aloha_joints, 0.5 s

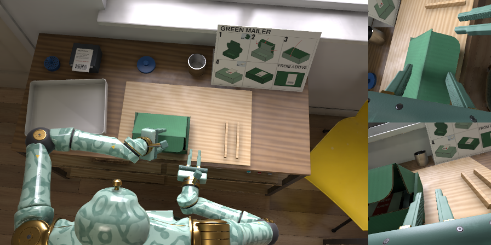R joints 8 45 -65 122 -30 -89 121, 392 -216 109, 95 -14 -27, -14 -99 0, 23. L joints 85 14 -104 109 60 -67 28, 432 -87 176, 40 -45 -80, -87 8 -48, 63. Torso joints 353. Base. Camera 48 -162 1516, 32 -1 -95, -1 -100 0
[1.489, 0.239, -1.810, 1.906, 1.043, -1.177, 0.490, 0.57, 0.144, 0.788, -1.129, 2.137, -0.529, -1.553, 2.115, 0.21, 0.353, 0.000, 0.000, 0.000]

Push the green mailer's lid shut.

[1.486, 0.237, -1.812, 1.902, 1.038, -1.176, 0.488, 0.57, 0.509, 1.029, -1.069, 2.163, 0.347, -1.235, 1.526, 0.36, 0.354, 0.000, 0.000, 0.000]
